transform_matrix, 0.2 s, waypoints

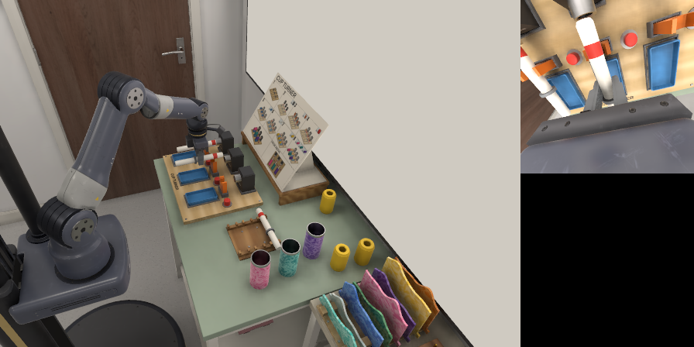R 491 320 100, 0 0 -100, 0 -100 0, 20. Base. Camera 260 -776 977, 31 70 -65, 93 -37 5
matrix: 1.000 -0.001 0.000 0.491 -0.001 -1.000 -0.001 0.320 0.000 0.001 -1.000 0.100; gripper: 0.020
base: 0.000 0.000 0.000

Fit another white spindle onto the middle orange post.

matrix: 1.000 -0.001 0.001 0.492 -0.001 -1.000 0.000 0.320 0.001 0.000 -1.000 0.088; gripper: 0.000
